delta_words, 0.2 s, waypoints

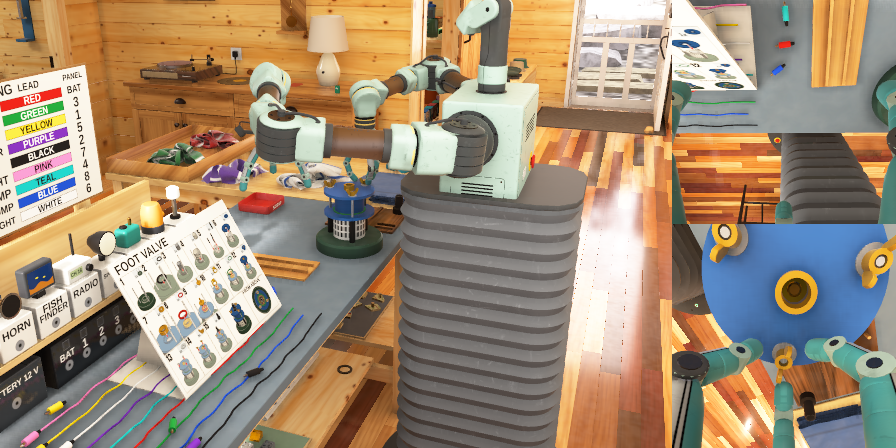R 77 619 1965, 0 100 0, -29 0 96, 42, tips 0 -29 147, 25 15 147, -25 14 147. L -156 518 1630, 0 100 0, -13 0 99, 142, tips 0 88 144, 76 -44 143, -76 -44 143. Base. Camera 1601, 0 36 93, 100 1 0

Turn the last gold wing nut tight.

R right 1 up 1 near 1 ccw 37 close 1t500500500i500500500m500500500 L right 0i500500500m500500500 B500500500
